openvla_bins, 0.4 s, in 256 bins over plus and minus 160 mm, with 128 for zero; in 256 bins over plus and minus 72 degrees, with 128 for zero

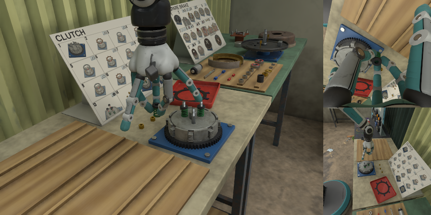R -11 0 595, 5 89 45, -59 -34 73, 13, tips 0 -14 147, 100 -33 140, 8 11 146, -9 13 147, -99 -32 140. Camera 398, -6 -89 -45

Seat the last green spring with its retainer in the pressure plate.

174 110 142 124 65 96 0 128 129 127 127 129 129 127 127 128 128 127 127 134 130 131
